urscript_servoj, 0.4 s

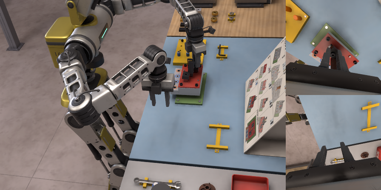R joints 96 64 -80 112 -81 104 -41, 395 -280 1079, 0 0 -100, 100 1 0, 40. L joints 95 23 -95 85 -85 88 -88, 482 74 1000, 0 1 -100, 50 -87 -1, 18. Torso joints 441. Base. Camera 670 -1291 2017, -24 72 -65, 97 22 -12
servoj([1.6842, 1.1104, -1.3918, 1.9523, -1.4158, 1.8098, -0.7106]) # right
rq_move(162) # right
servoj([1.6622, 0.3928, -1.6547, 1.4881, -1.4848, 1.5373, -1.5327]) # left
rq_move(213) # left
set_torso([0.441])
set_base([0.000, 0.000, 0.0000])

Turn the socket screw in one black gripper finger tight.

servoj([1.6727, 0.4093, -1.6671, 1.5173, -1.4769, 1.5262, -0.5520]) # left
set_base([0.000, 0.000, -0.0005])
